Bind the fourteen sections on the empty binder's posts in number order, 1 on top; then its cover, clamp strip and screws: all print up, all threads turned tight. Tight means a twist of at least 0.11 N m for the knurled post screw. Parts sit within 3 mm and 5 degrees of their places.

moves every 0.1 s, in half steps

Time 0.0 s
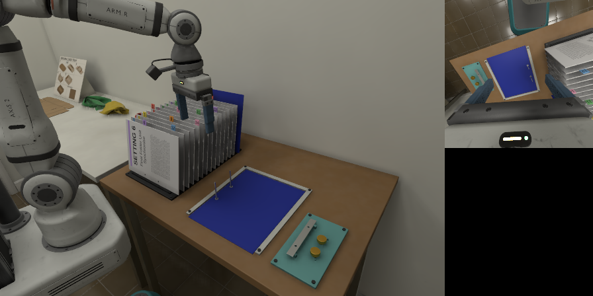C530 R483576410501600500438500578110e395497386

hold
R500496500
R500484500e500484500
R500468500e500468500
R500452500e500456500
R500444500e498456500
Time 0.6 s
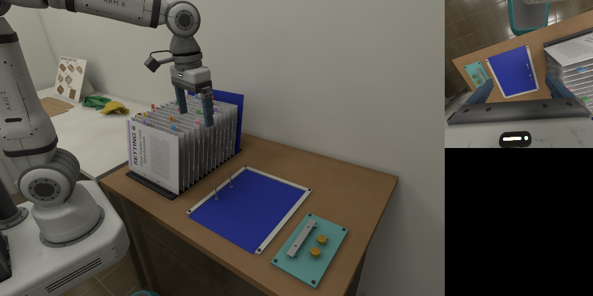C530 R483571410501600500438500578110e395492386

R500446500e498456500
R500454500e500456500
R500460500e500456500
R500458500e500456500
R500456500e500456500
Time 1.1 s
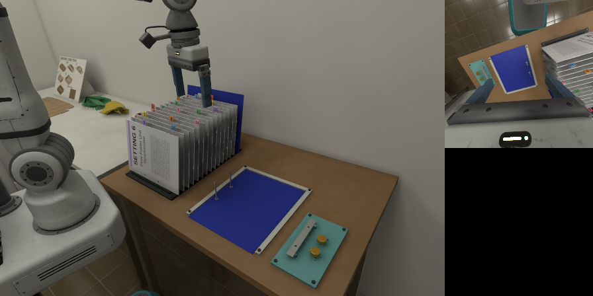C530 R483559410501600500438500578110e395481386

R500456500e500456500
R500458500e500456500
R500458500e500456500
R500464500e502456500
R500478500e502464502
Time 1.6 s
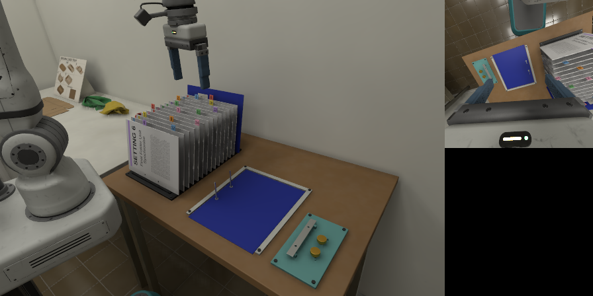C530 R483548410501600500438501578110e395470386

hold
hold
hold
hold
hold
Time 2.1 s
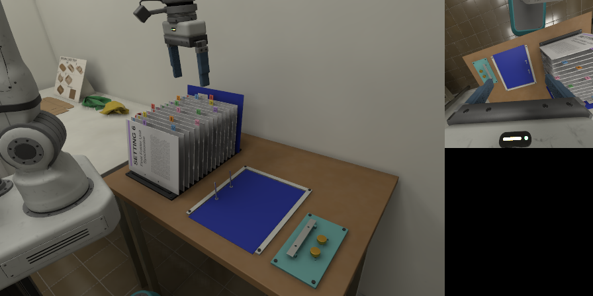C530 R483547410501600500438500578110e395467386

B499500500
B493500501
B481500501
B469500502
B460500504
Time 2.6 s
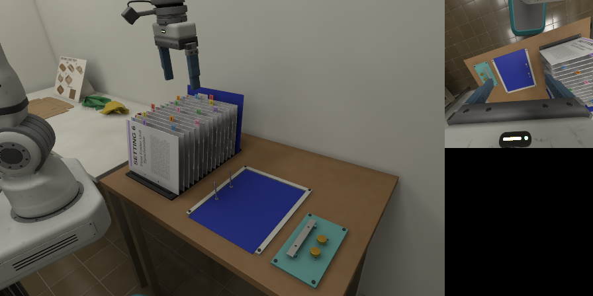C530 R476547405501600500438500578110e390467382

B457500505
B459500506
B467499507
B479499506
B492499502
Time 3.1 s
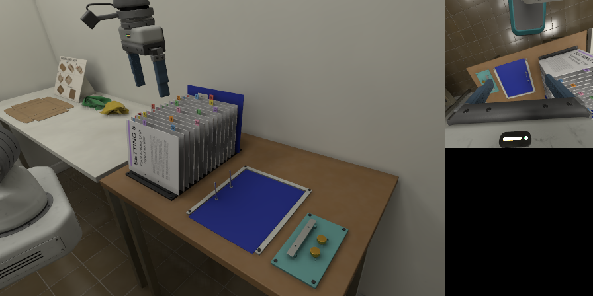C530 R463547396501600500437501578110e376467372

B499499492
B500499479
R497498496 B500499462
B500498445
B501498429
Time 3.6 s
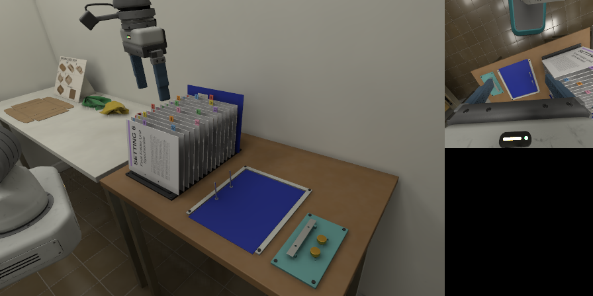C530 R465547389501600500442500582110e376467371

R504502499 B500499416
B501498404
B500498395
R502500498 B500498386
R500500498500502500500 B499498381
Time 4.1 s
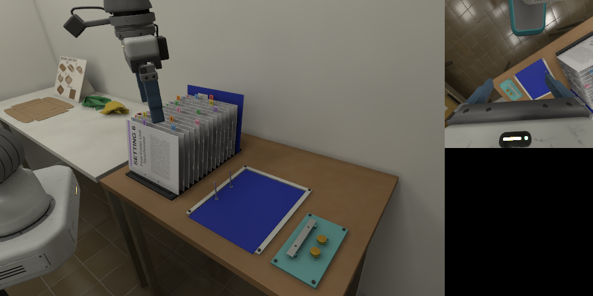C530 R469547363501600500464500593110e378467368

B501496382
B501494388
B499497393
B499496397
B501492410
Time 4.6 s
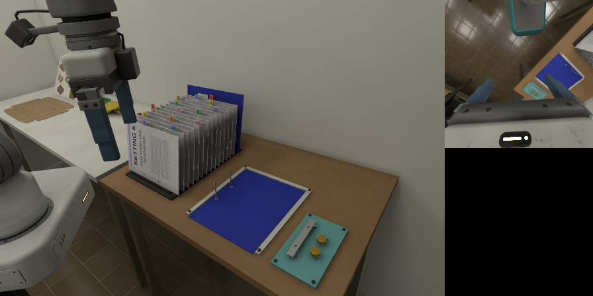C530 R465547334501600499492501600110e379467363

B500494422
R501500504 B499495432
B500493448
R504500497500498500500 B500492465
R504502497 B501493480
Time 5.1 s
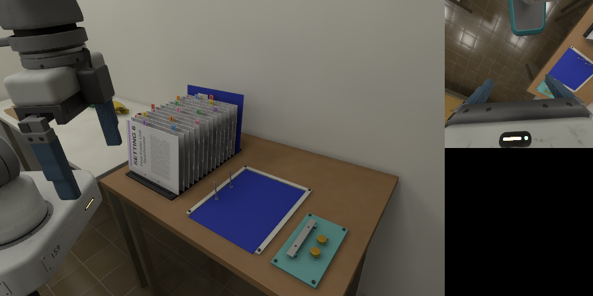C530 R462547319501600500506500600110e380467361

B507492492
R501500504 B516492503
B525493518
B533495534
B540497545
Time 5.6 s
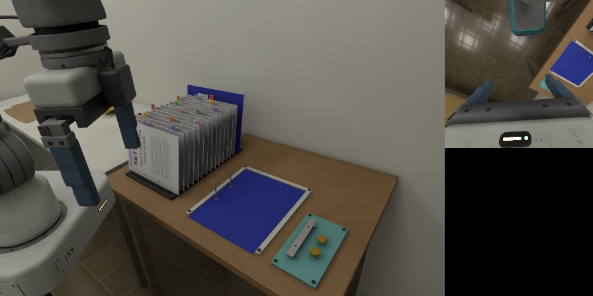C530 R471547316501600499508501600110e389467359

B545498556
R504500499 B550500562
B553501565
R500500502 B554503566
B552503563
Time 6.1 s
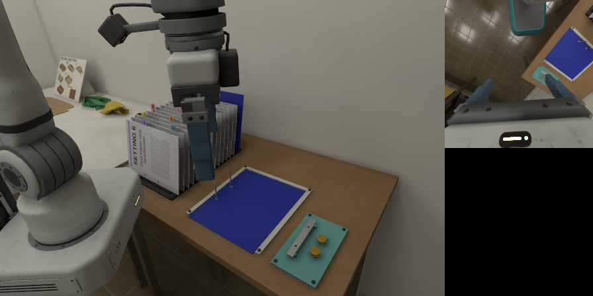C530 R501547325501600500498500600110e414467359

B548504559
B543505553
B536506546
B528507535
B519508523
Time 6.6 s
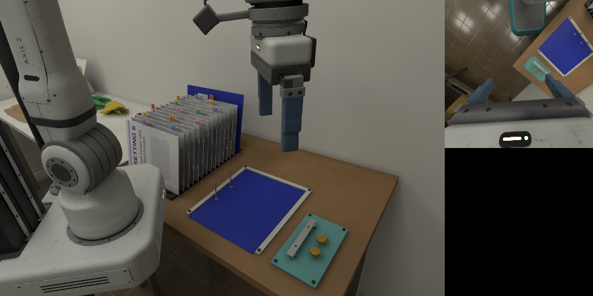C530 R523547338501600500486501599110e434467362

B509508510
R498498498
hold
hold
hold
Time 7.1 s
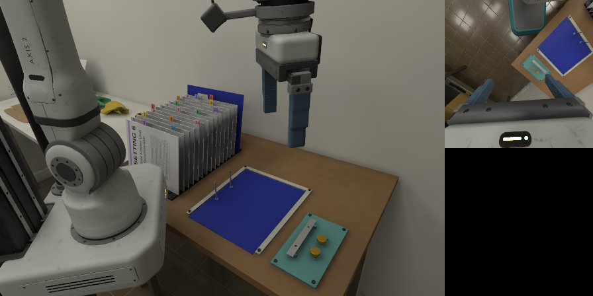C530 R525547339501600500485501599110e436467362

hold
hold
hold
hold
R509504521502502500460 B500500500
R519510546504506501460
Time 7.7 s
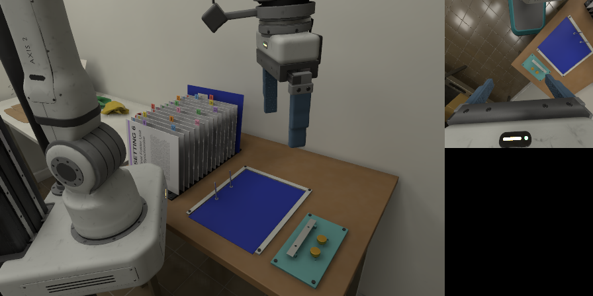C530 R525547340501600500486500599110e437467362

R530520578506510501460
R536524600509514503460
R532526614509514503460
R527526619509514505460
R519528621509514505460
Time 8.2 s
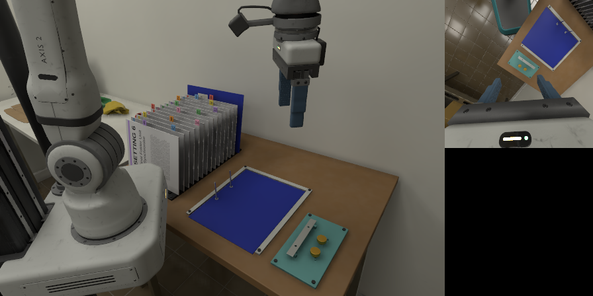C530 R533553364499600506496494600071e444468362

R512528620509516507460
R504528619509516507460
R498528620509514507461
R490526621507514507500
R482526620505514509500
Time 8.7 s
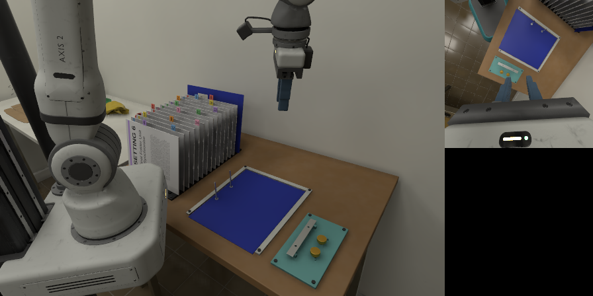C530 R534560394494599513509488599026e452469367

R476526619506516511500
R469528616504516512500
R463526613504516512500
R457528612502514512500
R450526609502514512500
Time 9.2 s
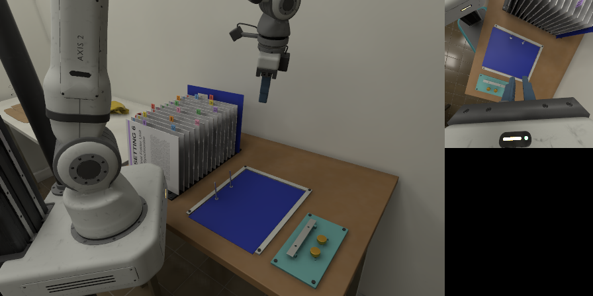C530 R526567423487598516523487596014e458471375

R444528608500514512500
R437526603500516512500
R432528599498516512500
R428528594498514512500
R423528591496514513500
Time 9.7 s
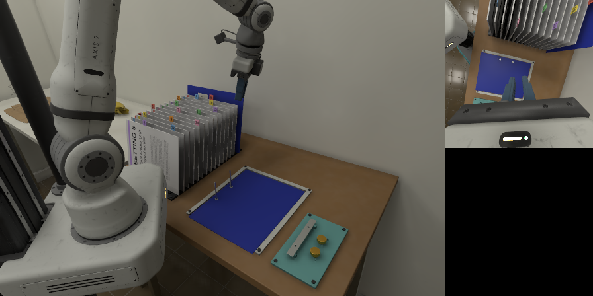C530 R511574448479596517536492593014e460474385

R418526587496514513500
R414526584494516511500
R409528577494516511500
R404528572492514511500
R401528566492514511500
